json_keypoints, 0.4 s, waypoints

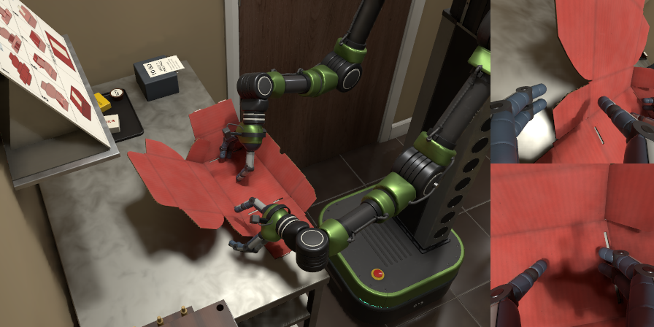R 633 -67 882, 44 -4 -90, 2 -100 5, 71, tips 0 -44 146, 12 44 146, -12 44 146. L 714 147 904, 55 -61 -57, -45 -79 42, 72, tips 0 45 146, 12 -44 147, -12 -44 146. Base. Camera 1041 884 2013, -29 -61 -74, -90 43 0
{"right": {"points": [580.5, -61.9, 990.1, 632.0, -21.3, 879.8, 633.5, -112.2, 884.6], "thumb": [0.0, -44.2, 145.6], "index": [11.5, 44.2, 146.4], "middle": [-11.5, 43.6, 146.3]}, "left": {"points": [648.6, 220.0, 972.3, 694.0, 110.6, 922.7, 734.9, 183.0, 884.7], "thumb": [0.0, 44.9, 145.7], "index": [11.5, -43.8, 146.7], "middle": [-11.5, -43.6, 146.5]}, "base": [0.0, 0.0, 0.000]}

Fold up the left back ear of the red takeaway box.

{"right": {"points": [581.5, -60.6, 978.2, 631.8, -19.9, 866.1, 632.9, -116.6, 873.5], "thumb": [0.0, -49.0, 146.0], "index": [11.5, 44.4, 147.0], "middle": [-11.5, 44.7, 146.7]}, "left": {"points": [617.4, 189.8, 992.2, 665.5, 81.4, 942.7, 704.7, 155.4, 904.5], "thumb": [0.0, 45.4, 146.1], "index": [11.5, -43.4, 146.7], "middle": [-11.5, -43.0, 146.4]}}
